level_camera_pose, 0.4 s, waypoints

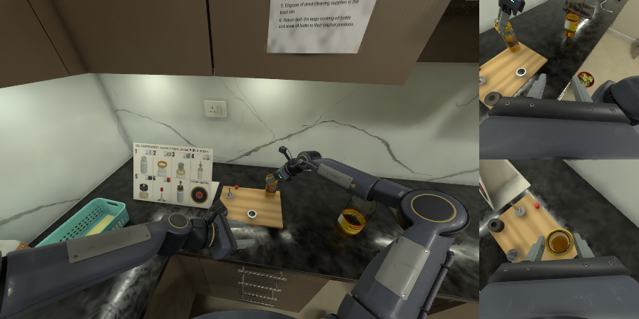R 159 529 572, -44 79 43, 70 0 71, 57. L 18 470 258, 75 58 32, 40 -2 -91, 52. Base. Camera 679, 0 59 81, 100 0 0
R540632393456579543570500571057 L504617314575558532540498409052 B500500500

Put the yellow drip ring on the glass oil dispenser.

R540632393456579543570500571079
